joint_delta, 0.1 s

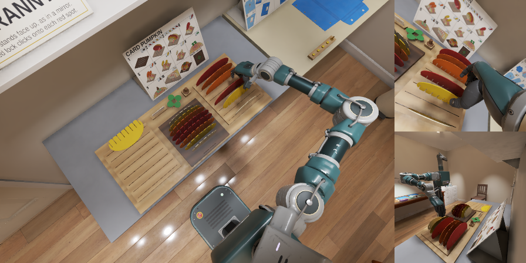R joints 88 84 -103 91 85 -40 10, 526 -463 179, -3 3 -100, 100 2 -3, 44, tips 16 6 125, 15 86 125, 6 44 74, -10 40 66, -21 39 60. Torso joints 766. Base. Camera 272 34 1082, 20 -19 -96, -65 -76 1

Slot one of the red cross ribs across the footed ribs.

R493488498486496510504484t500513500i500487500m500500501l500500500 B500500500
